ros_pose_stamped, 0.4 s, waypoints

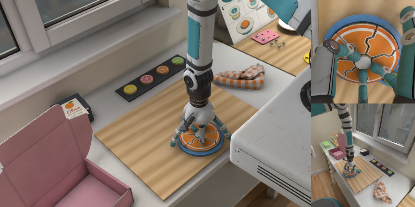R 458 -34 33, -1 0 -100, 76 -65 -1, 27, tips 0 -21 133, 96 -31 142, 13 17 133, -13 17 132, -95 -31 142. Base. Camera -91 586 926, 58 -47 -66, -69 -72 -10
pose: {position: {x: 0.4580, y: -0.0339, z: 0.0334}, orientation: {x: -0.907, y: -0.421, z: 0.002, w: 0.003}}
gripper: {position: 0.0267}
thumb: {thumb_x: 0.0000, thumb_y: -0.0213, thumb_z: 0.1326}
index: {index_x: 0.0956, index_y: -0.0314, index_z: 0.1417}
middle: {middle_x: 0.0126, middle_y: 0.0169, middle_z: 0.1326}
ring: {ring_x: -0.0129, ring_y: 0.0172, ring_z: 0.1322}
little: {little_x: -0.0950, little_y: -0.0308, little_z: 0.1424}
base: {forward: 0.0000, left: 0.0000, turn_left: 0.000}

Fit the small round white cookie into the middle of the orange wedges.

pose: {position: {x: 0.4581, y: -0.0336, z: 0.0329}, orientation: {x: -0.907, y: -0.421, z: 0.002, w: 0.003}}
gripper: {position: 0.0231}
thumb: {thumb_x: 0.0000, thumb_y: -0.0194, thumb_z: 0.1316}
index: {index_x: 0.0975, index_y: -0.0314, index_z: 0.1408}
middle: {middle_x: 0.0116, middle_y: 0.0149, middle_z: 0.1315}
ring: {ring_x: -0.0124, ring_y: 0.0156, ring_z: 0.1318}
little: {little_x: -0.0969, little_y: -0.0314, little_z: 0.1415}
base: {forward: -0.0001, left: -0.0002, turn_left: 0.000}
